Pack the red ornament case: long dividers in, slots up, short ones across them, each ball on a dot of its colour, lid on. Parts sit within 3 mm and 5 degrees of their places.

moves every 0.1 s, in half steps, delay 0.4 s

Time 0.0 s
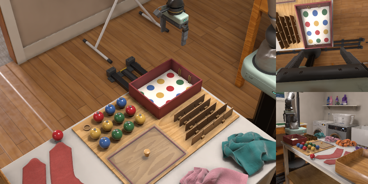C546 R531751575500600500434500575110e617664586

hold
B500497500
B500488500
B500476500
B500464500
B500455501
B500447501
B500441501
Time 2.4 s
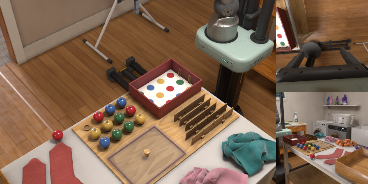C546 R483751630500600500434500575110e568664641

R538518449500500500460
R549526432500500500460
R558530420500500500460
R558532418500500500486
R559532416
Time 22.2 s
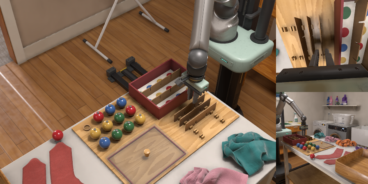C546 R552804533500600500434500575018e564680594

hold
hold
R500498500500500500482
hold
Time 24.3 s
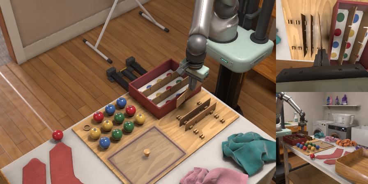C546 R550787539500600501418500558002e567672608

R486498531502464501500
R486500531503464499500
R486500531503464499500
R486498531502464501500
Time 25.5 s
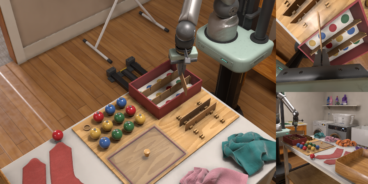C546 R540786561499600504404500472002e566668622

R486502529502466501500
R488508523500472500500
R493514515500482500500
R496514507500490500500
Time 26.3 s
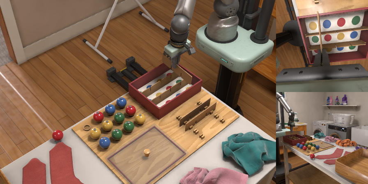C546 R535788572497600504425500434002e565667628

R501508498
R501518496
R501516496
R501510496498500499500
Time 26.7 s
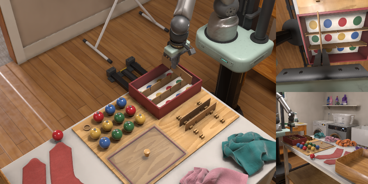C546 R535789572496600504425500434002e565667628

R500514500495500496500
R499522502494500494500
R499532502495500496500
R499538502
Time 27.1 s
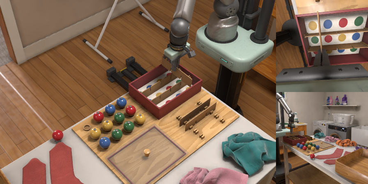C546 R535792571497600504425500434002e563668626

R500544500
R500544500
R500538500
R500532500
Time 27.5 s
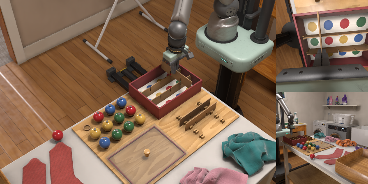C546 R535799572500600500425500434002e558670625

R500518500
hold
hold
R500504500500500500516
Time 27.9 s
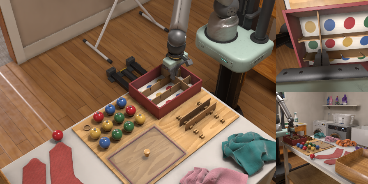C546 R535808572500600500425500434002e552674620

hold
hold
hold
R500490500
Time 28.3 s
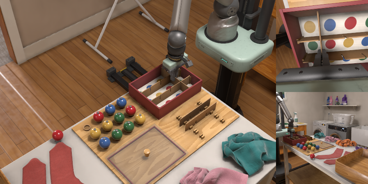C546 R535808572499600500425500434013e552674620

R500474500
R502456494500504500500
R506440487500514500500
R511448478501522498500
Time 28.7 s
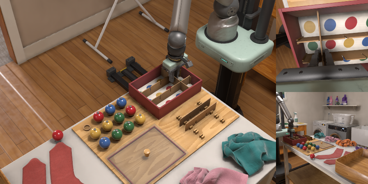C546 R535807572500600500425500434018e552674620

R516472470501530498500
R516492463500536500500
R519500462500538500500
R519502462500538500500
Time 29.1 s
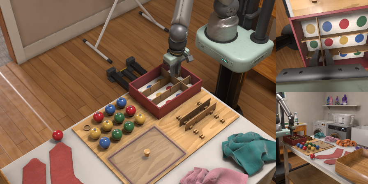C546 R537796569500600500419500441018e560670624

R519504462500538500500
R521502463500538500500
R518502464500538500500
R518502464500536500500
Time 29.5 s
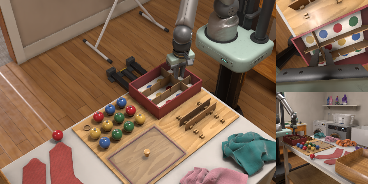C546 R540795561500600500406500466018e561670619

R519502462498536499500
R521502463498538499500
R519502462500538500500
R519502462500536500500
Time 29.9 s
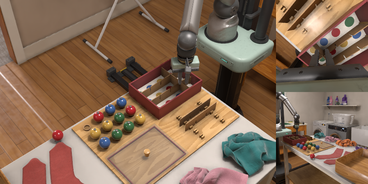C546 R545796553500600501400500495018e562672612

R519502462500536500500
R520502464500538500500
R518504464500538500500
R519502462500538500500
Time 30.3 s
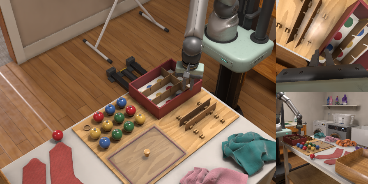C546 R549796544500600500403500524018e564674606

R519502462500536500500
R518502464499536502500
R517502466499534502500
R516500471500530500500
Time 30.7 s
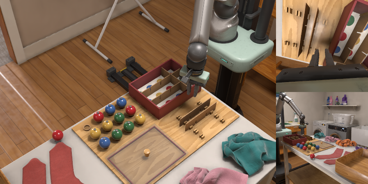C546 R553797536500600500414500551018e567676600

R511500480498520499500
R506502489498510499500
R502500494500504500500
R501500498
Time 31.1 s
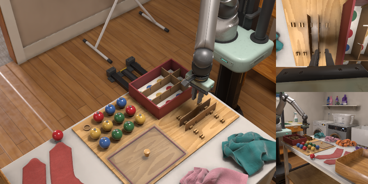C546 R557797528500600501430500571018e570678594

hold
hold
R500510500
R499522502
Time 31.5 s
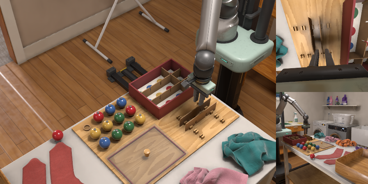C546 R558797527500600500434500575018e571678593

R499538502
R499548502
R500542500
R500528500
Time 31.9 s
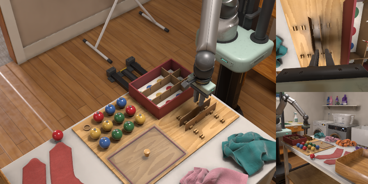C546 R558800527500600500434500575018e570679592

R500512500
R500504500
hold
hold
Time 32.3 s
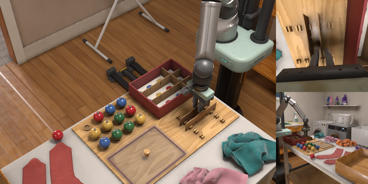C546 R558809527500600500434500575018e569683587

R500500500500500500482
hold
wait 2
R500492500
R500476500
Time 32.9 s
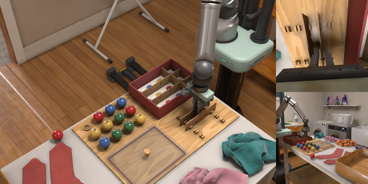C546 R558809527500600500434500575002e568683587

R500452500e501478528
R500426500
R494416506500494500500
R487426515501482498500
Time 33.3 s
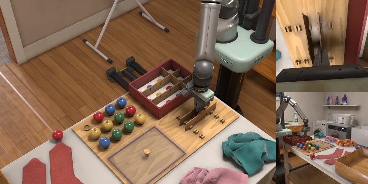C546 R558807527500600500434500575002e569682588

R479452520501472498500
R473478525503466499500
R474494527503464499500
R472498529502464501500
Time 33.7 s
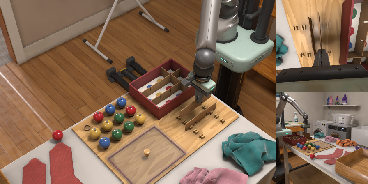C546 R557792528500600500431500572002e570675598

R472498529500462500500
R472498527501462498500
R472498527503464499500
R472498529502464501500
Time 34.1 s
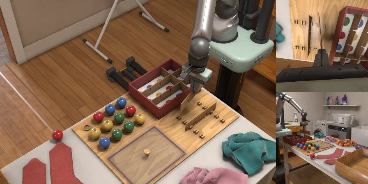C546 R551787534501600501414500552002e568673604

R472500529502464501500
R472500529502464501500
R472498527502464501500
R472498529502464501500
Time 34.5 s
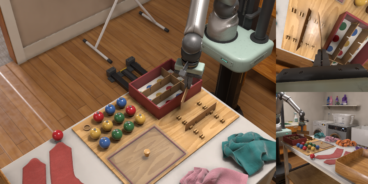C546 R545786540501600502403500525002e565672608

R470498528502462501500
R470498528500462500500
R472498527500464500500
R472498527502464501500
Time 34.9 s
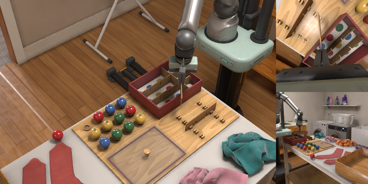C546 R539786546500600503400500497002e563672612

R472498527502464501500
R472498529502464501500
R472500529502464501500
R473502525502466501500
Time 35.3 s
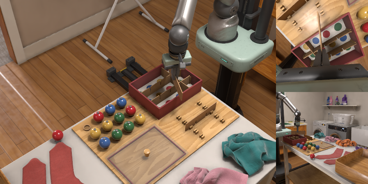C546 R532786552499600504405500469002e561671616

R479508520500472500500
R487516515500482500500
R493516508500490500500
hold
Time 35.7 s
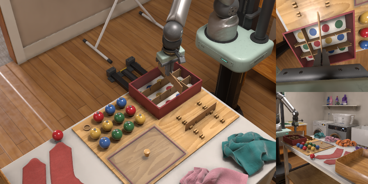C546 R526786559497600504417500444002e559671620

hold
hold
R498510499
R499518497
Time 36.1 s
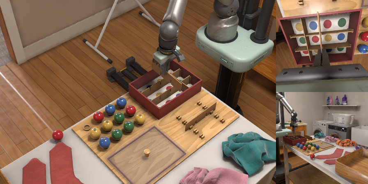C546 R523788561497600504425500434002e557672621

R501516498
R503510499
R502514501495500496500
R499522502492500493500
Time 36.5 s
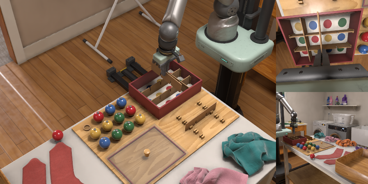C546 R523790561497600504425500434002e556672620

R497532501
R498538499
R500542500
R500544500
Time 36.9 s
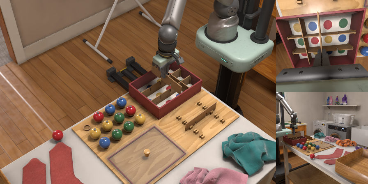C546 R523795561500600500425500434002e553674620

R500540500
R500532500
R500516500
hold
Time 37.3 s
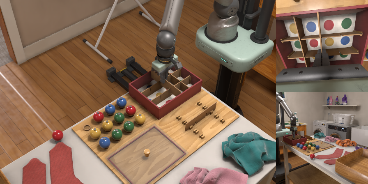C546 R523803561500600500425500434002e548677616

hold
R500502500500500500516
hold
hold
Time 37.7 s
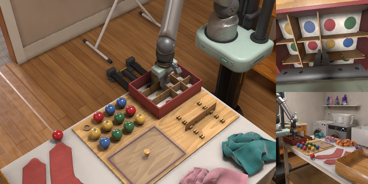C546 R523807561500600500425500434002e546679614

hold
R500490500
R500474500
R505458497500504500500
R512442489500514500500
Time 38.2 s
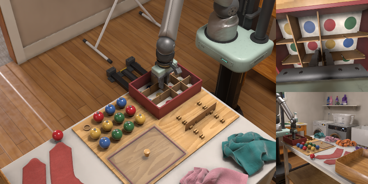C546 R523808561500600500425500434018e546680614

R519448479500522500500
R528474471500530500500
R532494466500536500500
R535500465500538500500
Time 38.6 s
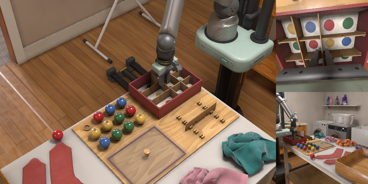C546 R524801561500600500423500436018e551675617

R534502467500538500500
R532504466501538498500
R532502466500538500500
R534502467500538500500
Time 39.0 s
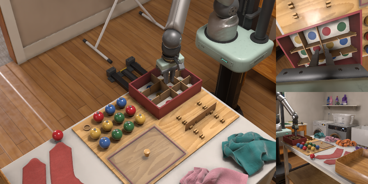C546 R530795554499600500410500456018e556674613

R534502467498536499500
R532502466498536499500
R532502466500538500500
R535502465500538500500
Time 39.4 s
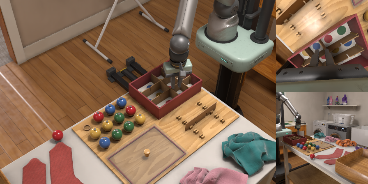C546 R538796547500600501401500485018e560675607

R534502467500538500500
R534502467500536500500
R532502466500536500500
R534502467500538500500e513508479
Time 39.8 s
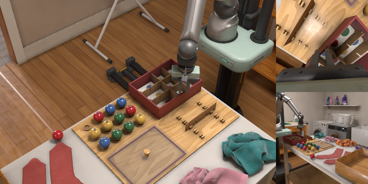C546 R545796539500600500401500514018e564676602

R534502467500538500500
R532502466500536500500
R532502466500536500500
R531502470500534500500
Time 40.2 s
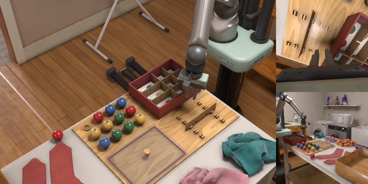C546 R552797532500600500409500541018e568677596

R528502473498528499500
R518502483498520499500
R509500490500512500500
hold
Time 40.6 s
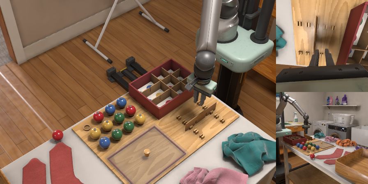C546 R560797524500600501424500565018e572679591

R501500498
hold
hold
R500510500
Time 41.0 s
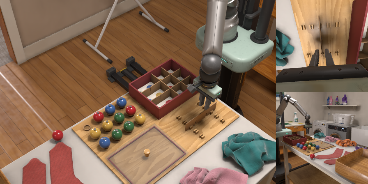C546 R563797521500600500434500575018e574680589

R500522500
R500538500
R499548502
R498542499
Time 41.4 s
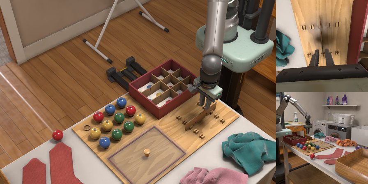C546 R563798521500600500434500575018e574680588

R500528500
R500512500
R500504500
hold
